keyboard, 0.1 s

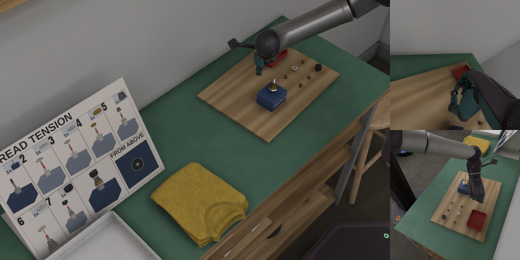R 206 1139 1229, 0 100 0, 16 0 99, 4, tips 18 33 107, 18 59 108, 7 44 65, -9 40 58, -21 40 52. Base. Camera 1186, 0 76 65, 100 0 0

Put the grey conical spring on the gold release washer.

> d5 r14 s16 x4 middle 0 1 -2 ring -1 1 -2
